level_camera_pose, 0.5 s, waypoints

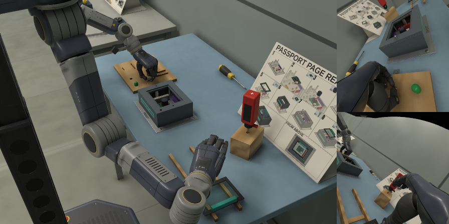R 67 693 710, 22 74 63, 25 -67 70, 96, tips 15 -12 123, 21 106 124, 4 106 125, -13 107 122, -28 104 102. L -135 827 1373, 4 100 -5, -82 6 56, 0, tips 18 -35 106, 19 -54 108, 7 -44 71, -10 -40 63, -22 -40 57. Base. Camera 845, -3 59 81, 100 6 0
R517673428522574563525433570096t500500500i500500500m500500500r500500500l500500500 L466707593504600495418506556000t500500500i500500500m500500500r500500500l500500500 B500500500

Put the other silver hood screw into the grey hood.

R517673427522574563525433570096 L466705593t501493497i501506497m500500494r500499494l501499496 B501500500
